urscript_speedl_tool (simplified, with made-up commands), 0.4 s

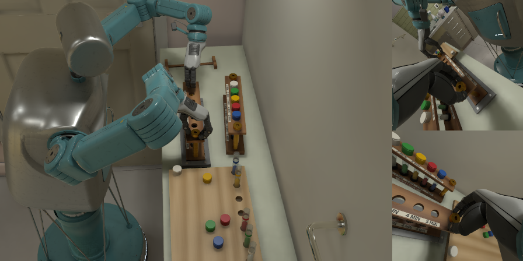R 3 940 912, 0 100 0, 97 0 -25, 27, tips 15 25 124, 21 67 125, 4 67 125. L -13 939 1160, 0 100 1, 9 -1 100, 25, tips 15 -28 124, 22 -69 125, 4 -67 125. Base. Camera 1066, 0 72 70, 100 0 0

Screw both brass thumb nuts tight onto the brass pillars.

right: speedl(in_tool([0.000, -0.003, 0.000, 0.02, 0.00, -2.01]), a=5)
right: rq_move(176)
right: set_thumb([0.000, 0.000, 0.000])
right: set_index([0.000, 0.005, 0.000])
right: set_middle([0.000, 0.004, 0.000])
left: speedl(in_tool([0.001, -0.002, 0.000, 0.00, 0.00, -2.00]), a=5)
left: rq_move(181)
left: set_thumb([0.000, 0.002, 0.000])
left: set_index([0.000, 0.000, 0.000])
left: set_middle([0.000, -0.003, 0.000])
set_base([0.000, 0.000, 0.000])
